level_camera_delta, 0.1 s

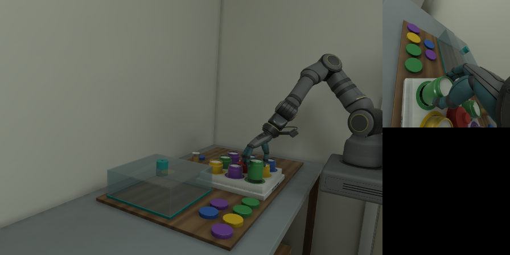R 240 302 984, 0 100 0, -98 0 -22, 46, tips 13 9 104, 19 68 106, 3 68 106. Base. Camera 420, 1 18 98, 100 -4 0

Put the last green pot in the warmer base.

R500512499500500500485t501521497i499487498m501491498 B500500500
